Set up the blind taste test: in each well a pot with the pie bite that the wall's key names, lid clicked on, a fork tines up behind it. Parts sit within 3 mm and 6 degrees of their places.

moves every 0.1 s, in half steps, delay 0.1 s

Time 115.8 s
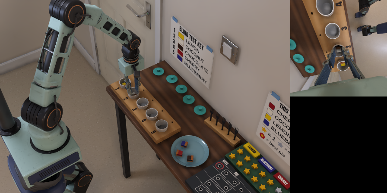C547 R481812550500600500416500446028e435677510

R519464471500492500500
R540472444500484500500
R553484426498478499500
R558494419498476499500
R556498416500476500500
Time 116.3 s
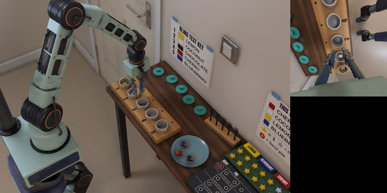C547 R490805537500600500424500435028e438674500

R559502415500476500500
R558504417498476499500
R558506417498476499500
R558508417498476499500
R559508415498476499500
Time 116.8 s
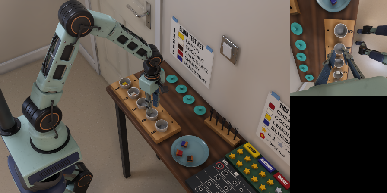C547 R506806514500600500440500420028e448675491

R558510419498476499500
R558512417498476499500
R556514416498476499500
R556516418500476500500
R555518420500476500500
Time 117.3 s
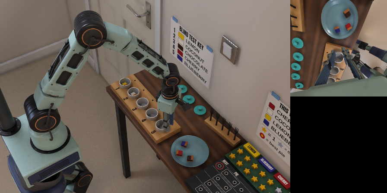C547 R522809491499600500460500408028e460679482

R556520418499476497500
R554522422499476497500
R552524430498478499500
R543524441498484499500
R528518459501488498500
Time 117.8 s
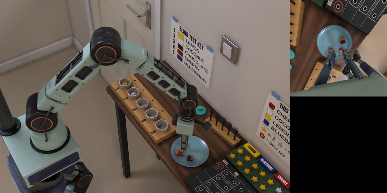C547 R536816470499600500481499402028e471688472

R515510476
hold
R501502498498500499500
hold
hold
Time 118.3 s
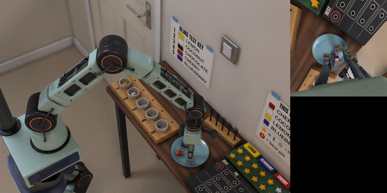C547 R539818466500600500485500401028e473689470

hold
R502508501
R502516501
R502518501500498500500
R500514500
R500508500
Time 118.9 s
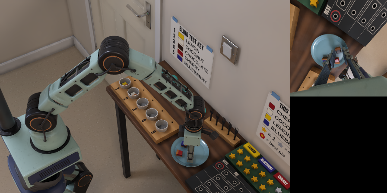C547 R539821466500600500486500401028e475691470

R500504500
hold
hold
R500500500500500500494
hold
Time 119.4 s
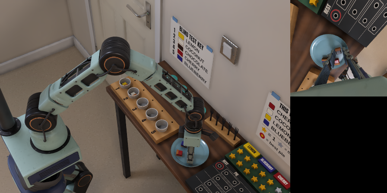C547 R539822466500600500486500401026e475691470

hold
hold
R500496500
R497478501500502500500
R492456510500504500500
R476448536500512500500
